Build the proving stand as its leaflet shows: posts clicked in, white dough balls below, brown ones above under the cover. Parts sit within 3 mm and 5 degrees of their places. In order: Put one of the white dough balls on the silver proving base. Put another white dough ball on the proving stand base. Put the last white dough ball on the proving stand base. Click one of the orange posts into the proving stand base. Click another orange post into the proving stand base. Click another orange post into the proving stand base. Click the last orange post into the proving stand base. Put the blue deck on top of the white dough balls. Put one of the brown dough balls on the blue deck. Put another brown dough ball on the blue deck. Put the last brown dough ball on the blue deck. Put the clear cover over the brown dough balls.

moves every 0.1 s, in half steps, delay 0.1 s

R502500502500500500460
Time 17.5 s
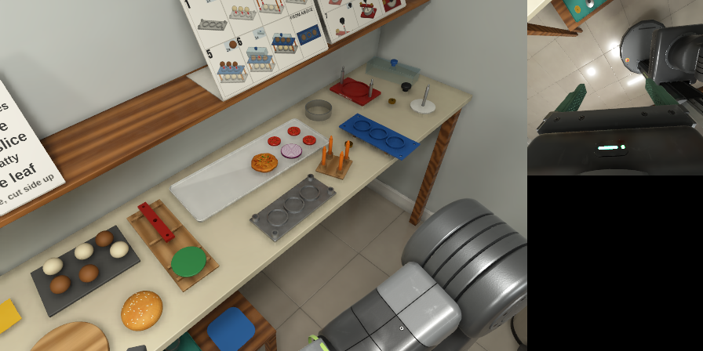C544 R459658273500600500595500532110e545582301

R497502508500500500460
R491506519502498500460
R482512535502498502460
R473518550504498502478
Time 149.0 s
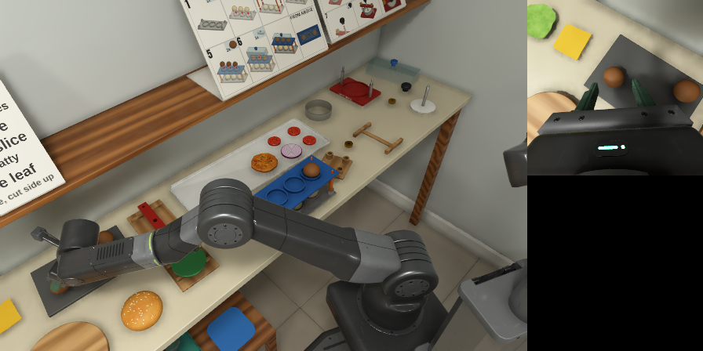C544 R354717383444582511520500598062e474637364

R494506502
hold
hold
hold
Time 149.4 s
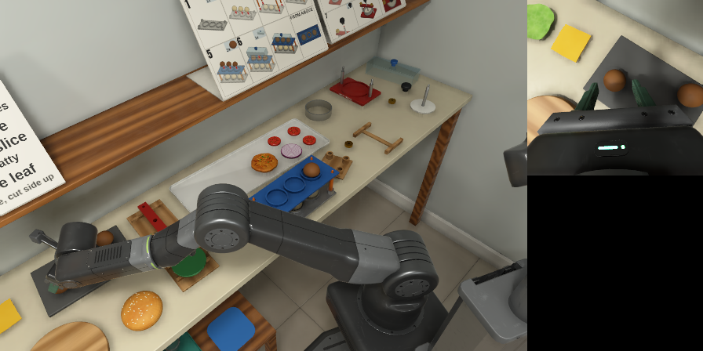C544 R354718383444582511520501598062e473638364

hold
hold
R504498500
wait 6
R494510500502498500500
R486526501
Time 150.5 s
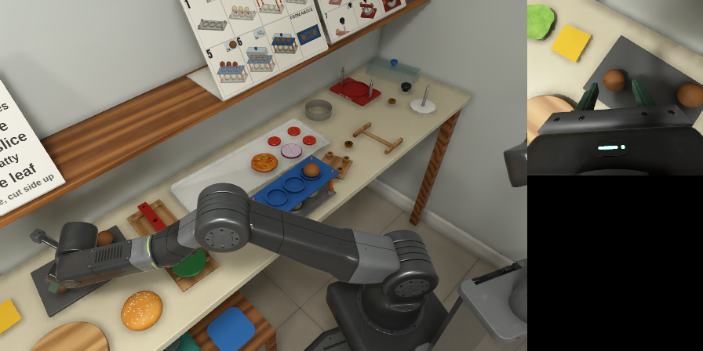C544 R354718383444582511520500598062e473639364

R480532503
R482530505
R486524503
R488518501
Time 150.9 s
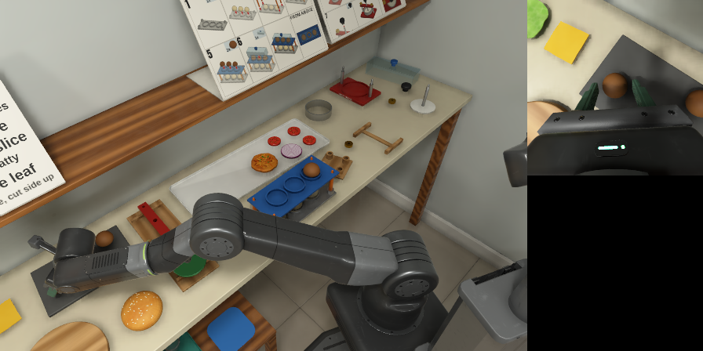C544 R349725384444582511519500598062e469647365

R494510502
hold
hold
R502496498500500502476
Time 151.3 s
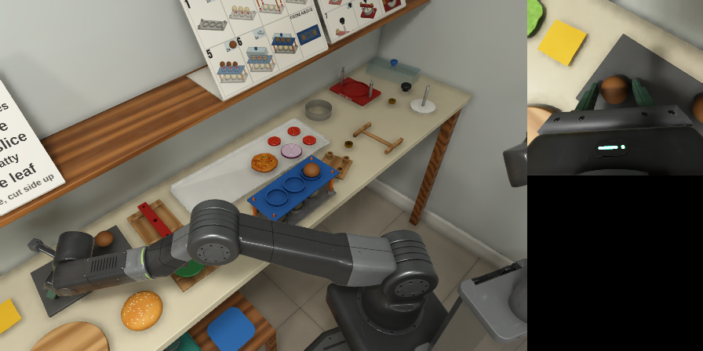C544 R348727384444582511519500598062e468650365

hold
hold
hold
hold
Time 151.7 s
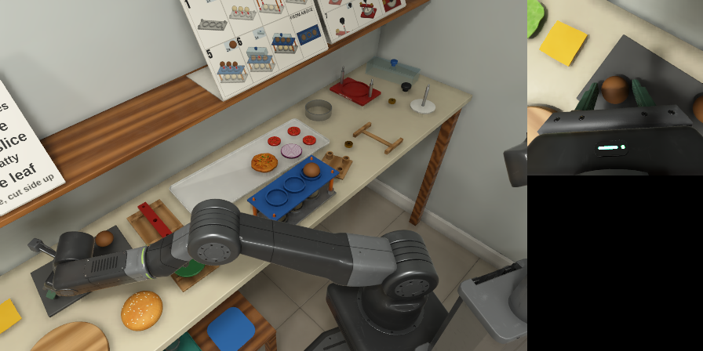C544 R348727384443582511519500598052e468649365

hold
hold
hold
hold
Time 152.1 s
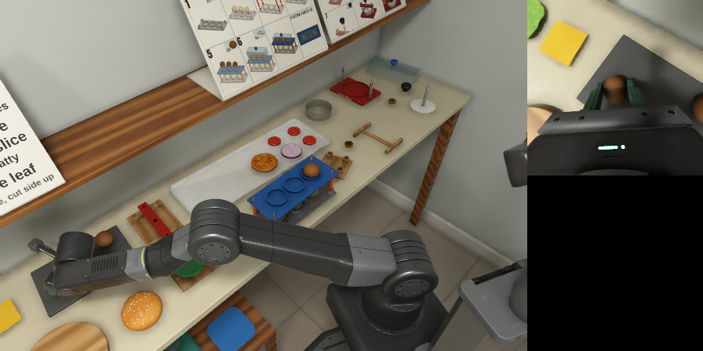C544 R348727384443582511519500598041e468649365

hold
R502488500
R506478502
R518470507
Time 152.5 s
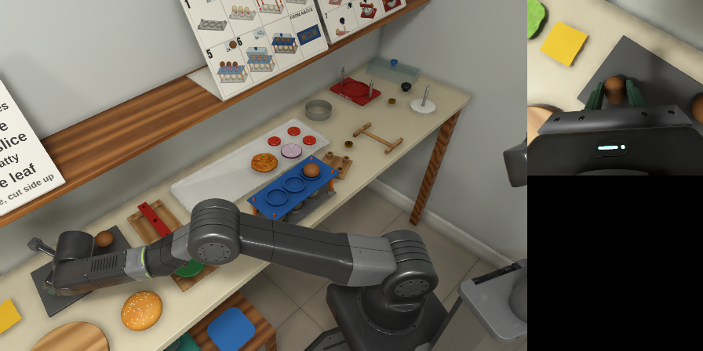C544 R348725384443582511519500598040e469648365

R533468512500498500500
R553470522
R572472529500496498500
R588472536500494498500
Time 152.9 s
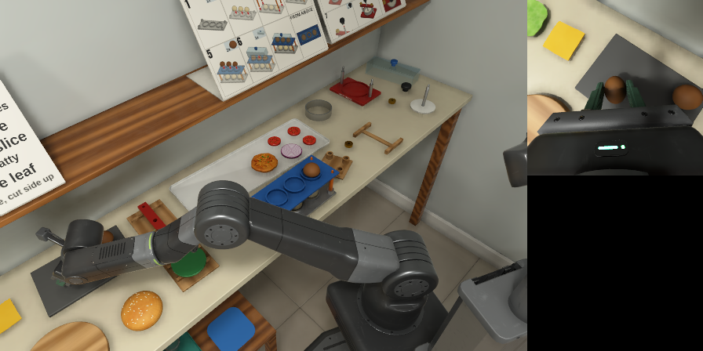C544 R359719388443582510517500598040e476634368

R594472538
R598474540500496500500
R600474541500494498500
R600474541
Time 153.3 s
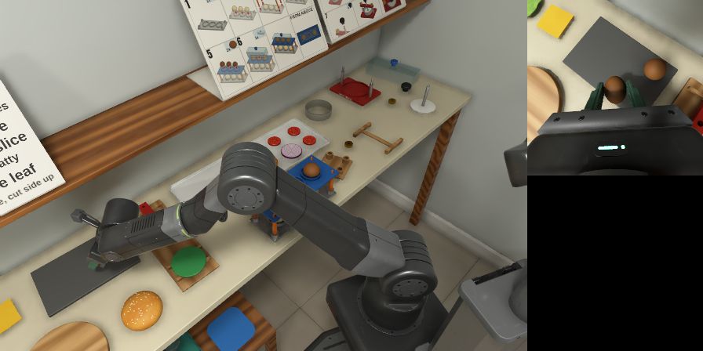C544 R380713397443582508513500599040e490616373

R598476540500496498500
R598476540500494498500
R600476541
R600476541500496500500
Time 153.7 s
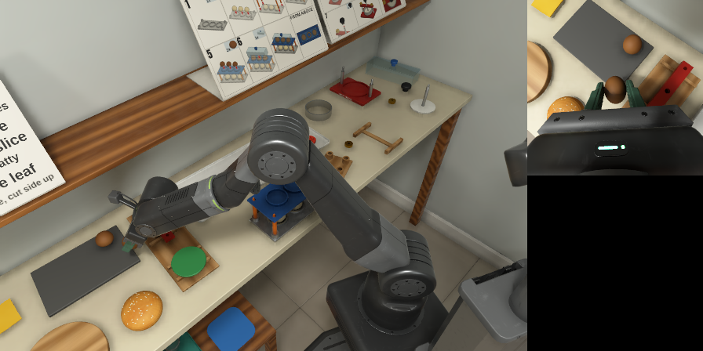C544 R402708406443582506510499599040e504603377

R600476541500494500500
R598476540500494498500
R598478540500496498500
R600478541500496498500
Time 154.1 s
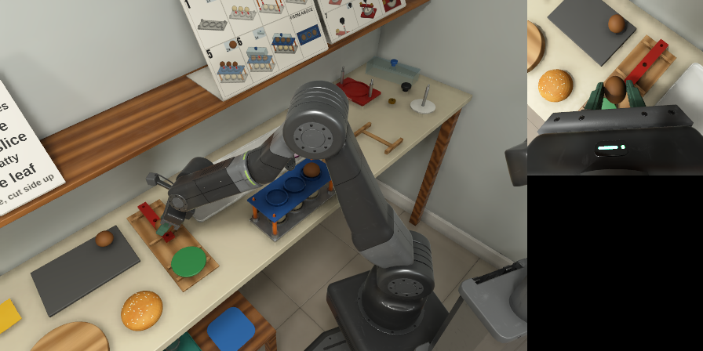C544 R424703415443582504506499600040e520594381

R600478541500496500500
R600478541500496500500
R599478543500496498500
R597480542500494498500
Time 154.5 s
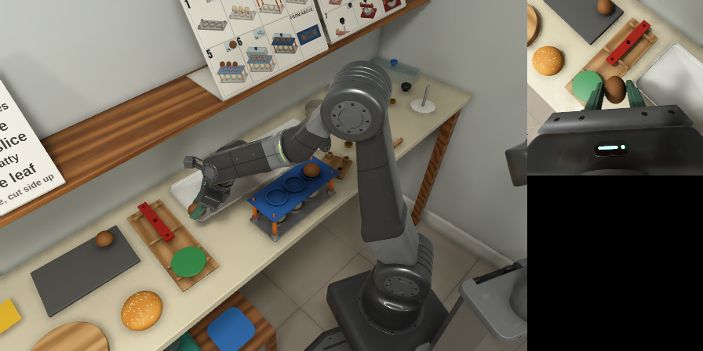C544 R446699424443582502503499600040e536588383

R598480540500494500500
R600480541500496500500
R602482541500496500500
R599484543500496500500
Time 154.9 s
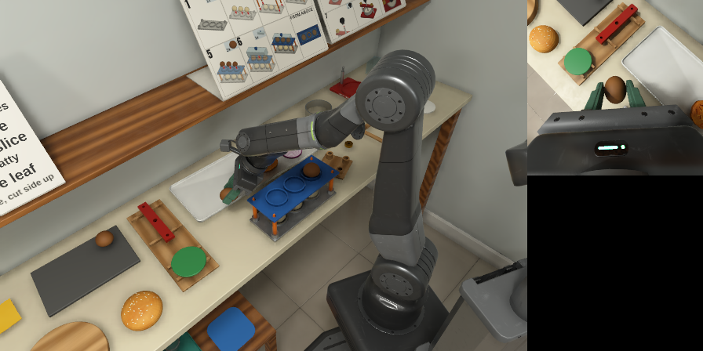C544 R468695433442582500499499600040e550584382

R599484543500496498500
R599486543500496498500
R600488541500496500500
R594492540500496500500
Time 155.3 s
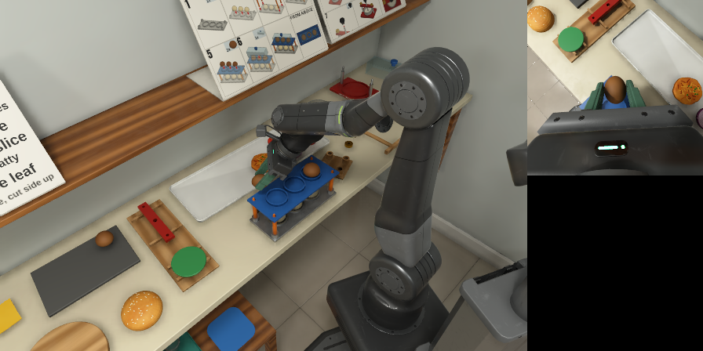C544 R490692442442582499496499600040e559583380

R588498538500496498500
R574508533500496498500
R556518526
R535526518500498500500
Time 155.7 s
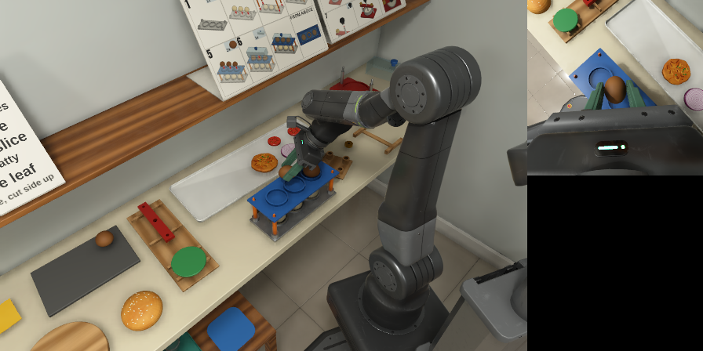C544 R507693449442582497494499600040e561583383

R517526509
R508518503
R502510498
hold
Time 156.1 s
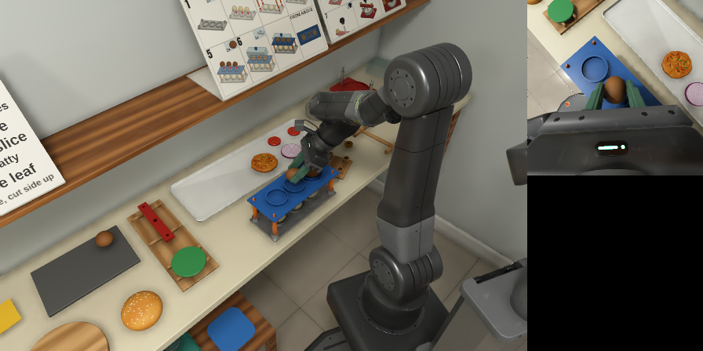C544 R509698450442582497493499600040e560584387

R500500500
hold
hold
hold
hold
hold
R500500498
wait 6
R502508498498500500500
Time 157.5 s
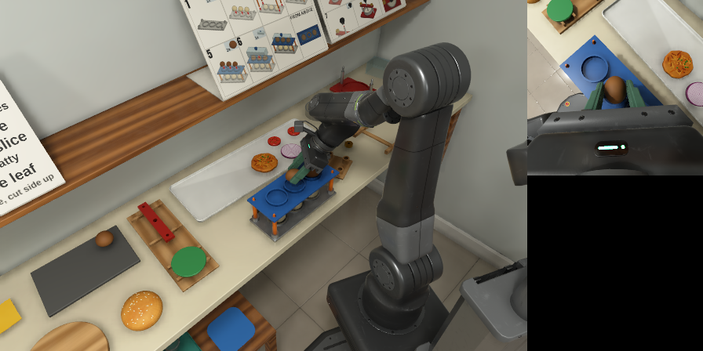C544 R509698450442582497493499600040e560584388

R502516496
R502518498498498498500
R502518498
R500516498500500500500
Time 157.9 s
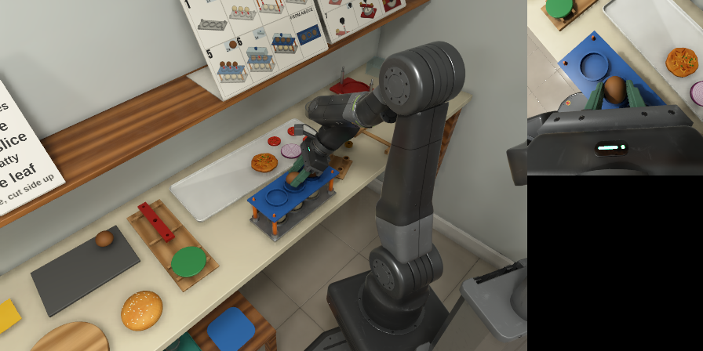C544 R509702450443582495492501600040e558585391

R500510498
R500504500
hold
hold
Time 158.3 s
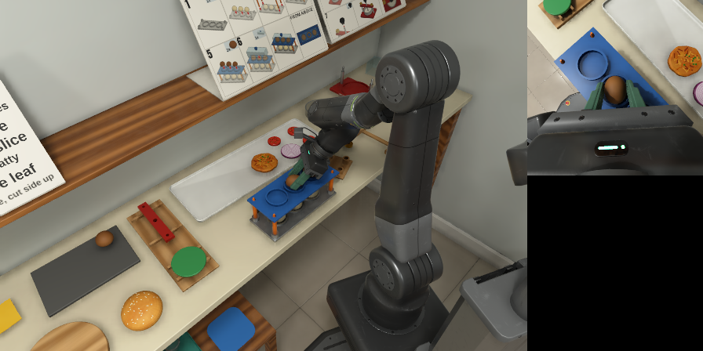C544 R509704450443582495493501600040e557585392

hold
R500500498500500500519
hold
hold
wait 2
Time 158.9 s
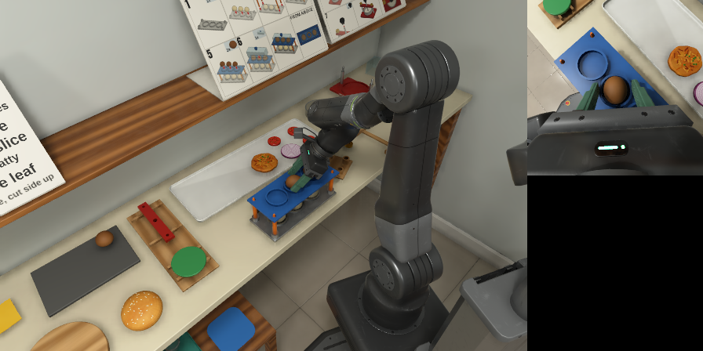C544 R509704450443582495493501600059e557585392

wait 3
R508490501
R514478501502502500500
R518470499
R514468497
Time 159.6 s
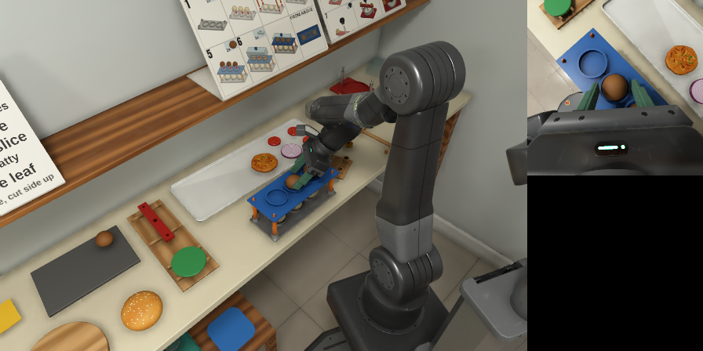C544 R511700450443582496494500600059e560584388

R496472494500504500500
R473478488500508498503
R447486482500510498500
R427492479500512498500
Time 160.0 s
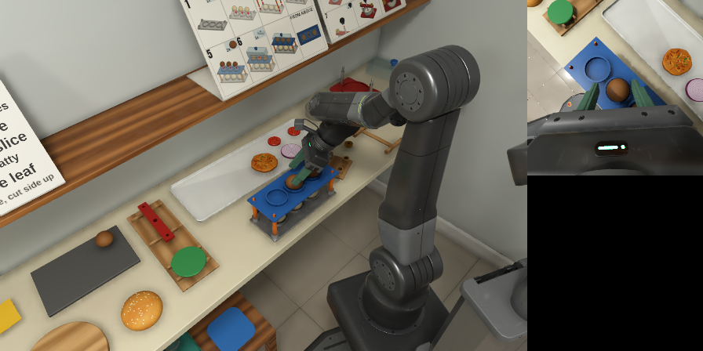C544 R504695447444583500500500600059e561583382

R411498476500514498500
R404502474500516498503
R402504471500516498500
R402506471500516498500
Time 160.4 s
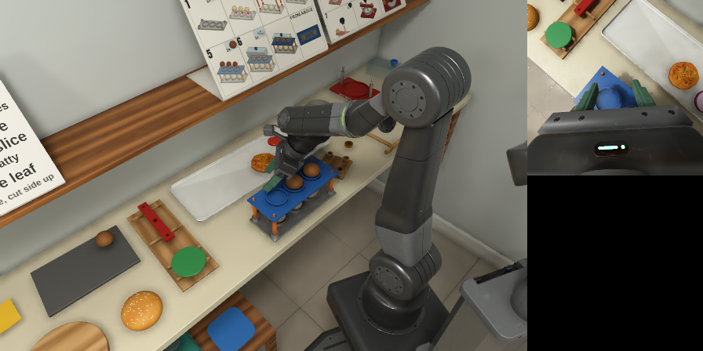C544 R482696441446584507512500599062e556583381

R406508474500516498500
R408508474500516500500
R411506476500514500500
R413508476500514500500
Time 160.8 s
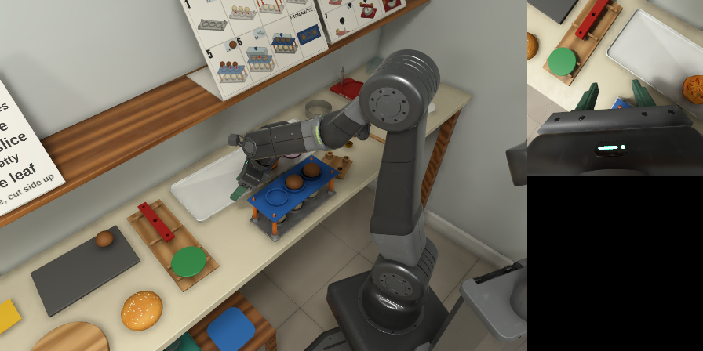C544 R462697436449585513523500597062e545585382

R415510476500514500500
R413508476500514500500
R413508476500514500500
R411510476500514502500
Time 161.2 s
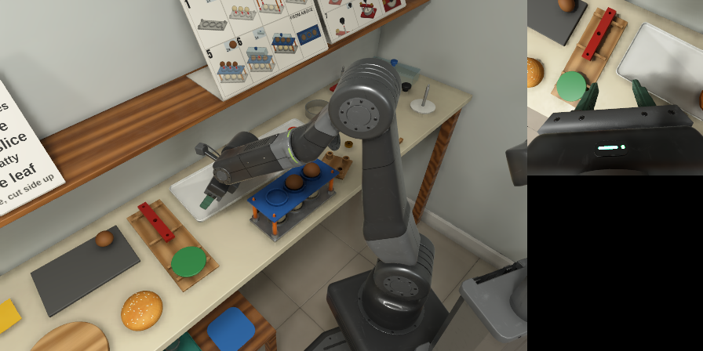C544 R444699431451585517532499595062e532589382

R407512476500516502500
R406514474500516502500
R404514474500516504500
R403514476500516504500
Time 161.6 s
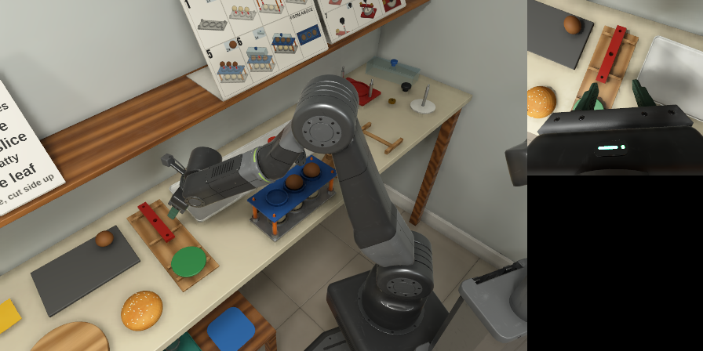C544 R422703426453585523544500590062e516596381

R403514476502516504500
R403516476502516504500
R401518475502516504500
R401520477502516504500
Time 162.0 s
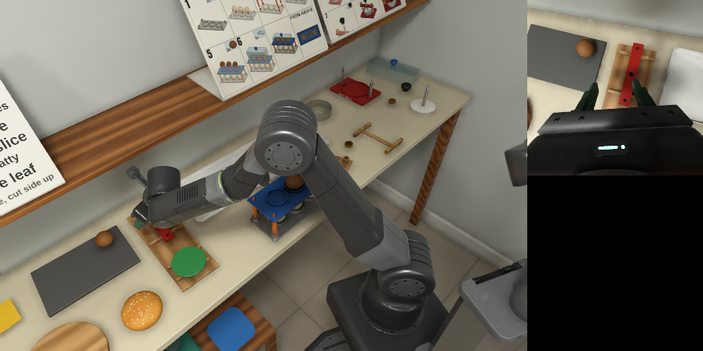C544 R400707420455584530555500584062e500607378

R405522478502516504500
R411522482502514504500
R423526489502512504500
R436528494502510502500
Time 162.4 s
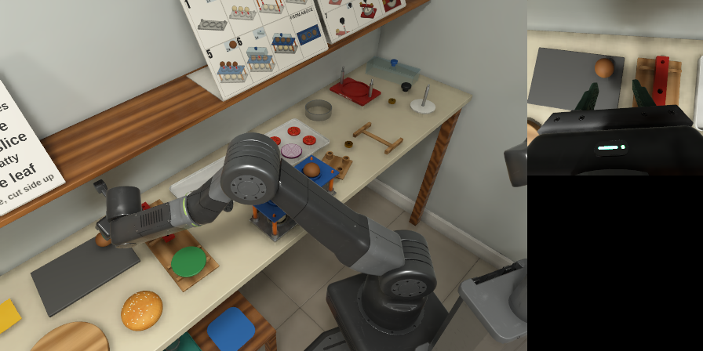C544 R380713416457583536564500577062e485622375

R456526501
R476522506502502502500
R489512507
R496506504
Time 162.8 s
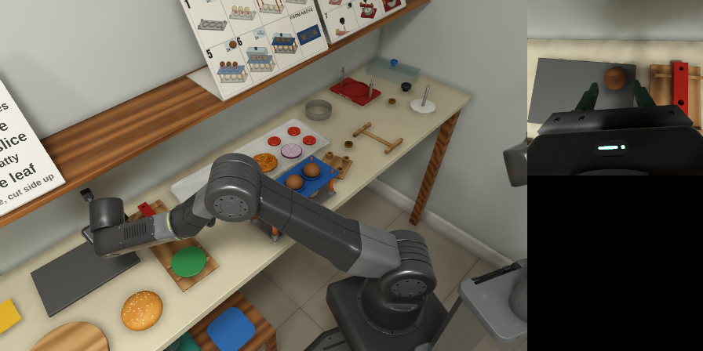C544 R373718417457582538566500575062e478630375

hold
hold
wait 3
R504496498
hold
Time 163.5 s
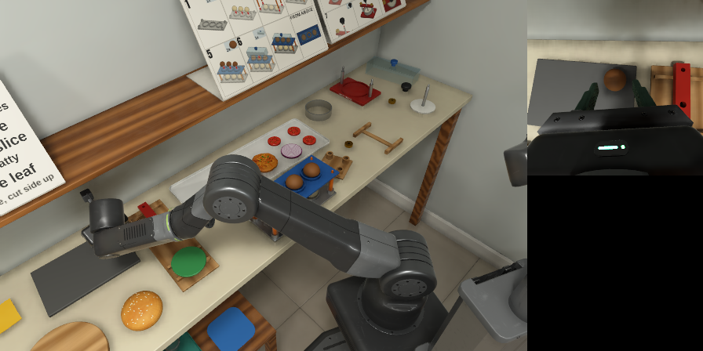C544 R372718417457582538566500575062e478630375

hold
hold
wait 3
R496512506
R487526513
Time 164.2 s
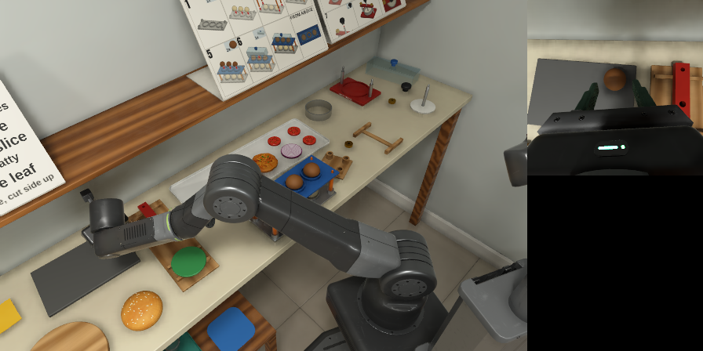C544 R372719418457582538566500575062e478631376

R483532515
R485530513
R489524511
R491518509
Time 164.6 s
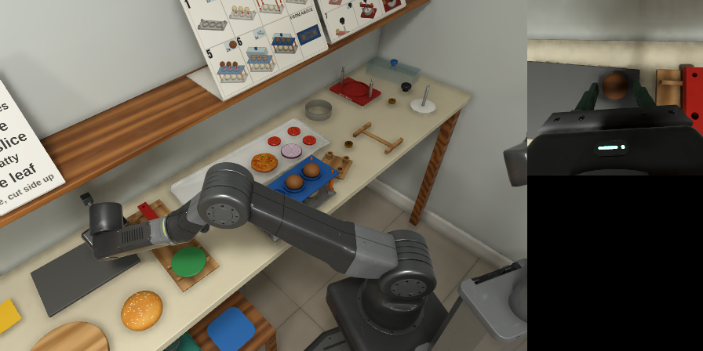C544 R368726421457582538566500575062e474638377

R496510504
hold
hold
R504498500498500500476
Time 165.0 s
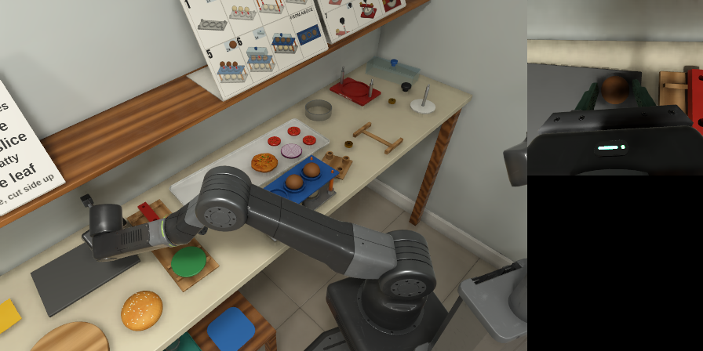C544 R368728422457582538566500575062e473640378

R502498500
hold
hold
hold
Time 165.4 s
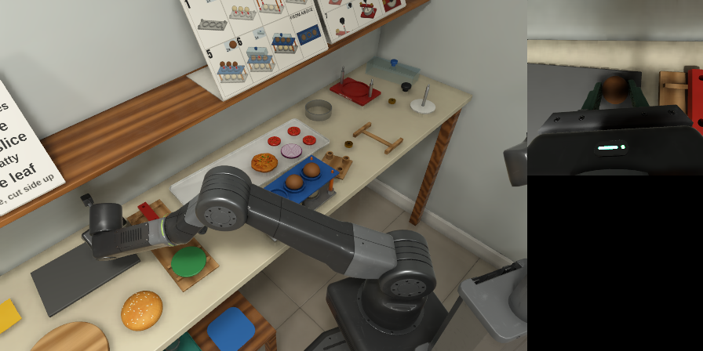C544 R367728422457582537566500575044e473640378

hold
hold
R504488498
R506476498
